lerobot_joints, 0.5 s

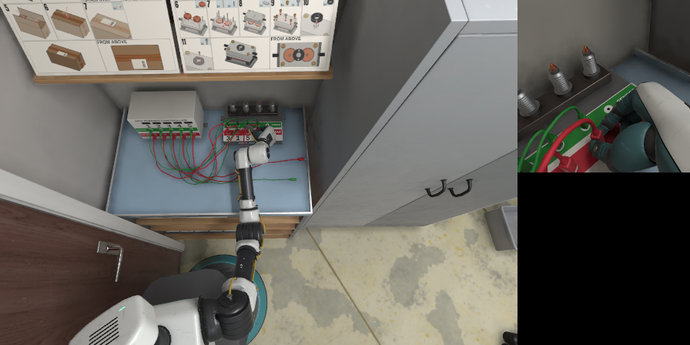R joints 42 14 69 -3 -59 78, 705 -378 966, 61 33 -72, 42 -90 -6, 0, tips 17 38 124, 16 59 126, 7 45 63, -10 44 56, -22 42 51. Torso joints 354. Base. Camera 99 -282 2094, 34 -5 -94, -19 -98 -1
{"j1.pos": 41.8, "j2.pos": 13.5, "j3.pos": 69.2, "j4.pos": -3.5, "j5.pos": -59.2, "j6.pos": 77.7, "grip.pos": 0, "thumb_x.pos": 17.0, "thumb_y.pos": 38.0, "thumb_z.pos": 124.1, "index_x.pos": 16.0, "index_y.pos": 59.2, "index_z.pos": 125.6, "middle_x.pos": 6.9, "middle_y.pos": 44.9, "middle_z.pos": 62.9, "ring_x.pos": -10.2, "ring_y.pos": 43.6, "ring_z.pos": 56.0, "little_x.pos": -21.8, "little_y.pos": 42.1, "little_z.pos": 51.0, "t1.pos": 353.9, "forward.pos": 0.0, "left.pos": 0.0, "turn_left.pos": 0.0}

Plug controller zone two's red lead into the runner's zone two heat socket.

{"j1.pos": 39.7, "j2.pos": 12.4, "j3.pos": 68.0, "j4.pos": -7.3, "j5.pos": -54.7, "j6.pos": 78.6, "grip.pos": 0, "thumb_x.pos": 21.6, "thumb_y.pos": 70.8, "thumb_z.pos": 107.1, "index_x.pos": 22.5, "index_y.pos": 25.3, "index_z.pos": 107.7, "middle_x.pos": 6.9, "middle_y.pos": 44.8, "middle_z.pos": 63.0, "ring_x.pos": -10.6, "ring_y.pos": 43.6, "ring_z.pos": 55.1, "little_x.pos": -21.4, "little_y.pos": 42.1, "little_z.pos": 51.1, "t1.pos": 353.6, "forward.pos": -0.1, "left.pos": 0.1, "turn_left.pos": 0.0}
